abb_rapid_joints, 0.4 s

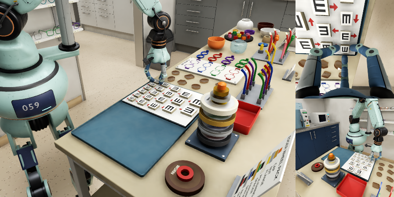R joints -66 45 97 -13 36 -94, 189 486 28, 0 0 -100, -99 16 0, 28, tips 0 -23 146, 20 12 146, -17 10 145. Torso joints 275. Base. Camera 905 -59 485, -70 48 -52, 57 82 -2
MoveAbsJ [-65.9,44.9,97.1,-12.8,35.7,-94.5], vmax, fine, tool0;
g_MoveTo 28.4;
Set_thumb [0.0,-23.3,146.1];
Set_index [20.5,11.5,146.2];
Set_middle [-17.2,9.7,144.7];
Set_torso [274.6];
Set_base [0.0,0.0,0.0];

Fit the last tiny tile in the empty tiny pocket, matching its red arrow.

MoveAbsJ [-66.0,44.3,97.2,-12.6,36.2,-94.6], vmax, fine, tool0;
g_MoveTo 31.7;
Set_thumb [0.0,-23.9,146.1];
Set_index [20.5,11.8,146.1];
Set_middle [-20.2,11.7,146.2];
Set_base [-0.1,-0.2,0.0];
